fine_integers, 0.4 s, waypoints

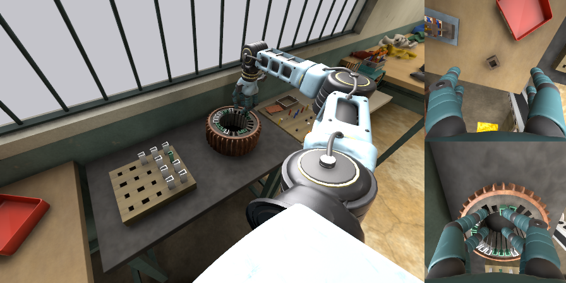R 415 -615 146, 6 -2 -100, -96 27 -6, 23, tips 18 -20 131, 19 20 131, -19 19 131, -19 -19 131. L 511 294 287, 0 0 -100, 0 -100 0, 112, tips 19 66 131, 19 -66 131, -19 -66 131, -19 66 131. Base. Head -49 46. Camera 106 -62 587, 45 -52 -72, -75 -66 0
41540,-61483,14637,-18733,24705,-766,2300,1842,-1968,13077,1857,1952,13071,-1857,1924,13105,-1857,-1948,13097,51054,29391,28724,-31415,-8,31,11170,1857,6611,13104,1857,-6607,13105,-1857,-6607,13105,-1857,6615,13101,0,0,0,-8533,8075

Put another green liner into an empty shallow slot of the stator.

41860,-61714,12448,-18599,24633,-1104,2324,1844,-1977,13078,1857,1926,13064,-1857,1878,13101,-1857,-1880,13100,51045,29404,28720,-31423,-8,16,11170,1857,6611,13104,1857,-6607,13105,-1857,-6607,13105,-1857,6615,13101,14,3,5,-8505,8073
